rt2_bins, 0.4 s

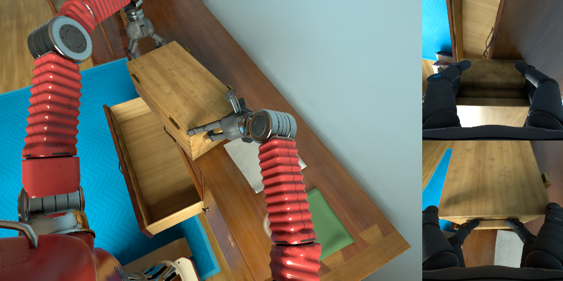R 512 339 930, -16 72 -68, 98 21 -1, 126, tips 18 -97 133, 18 96 134, -18 31 146, -18 -35 145. L 419 749 892, 4 -19 -98, 98 21 0, 77, tips 18 47 147, 18 -46 147, -18 -65 145, -18 67 145. Camera 315 -26 1489, 22 48 -85, 90 -43 0

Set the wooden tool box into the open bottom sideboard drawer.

0 128 125 127 126 129 127 0 128 128 128 128 128 128 128 128 128 128 132 130 127 130 127 129 128 128 107 128 129 128 128 132 128 128 126 128 128 131 128
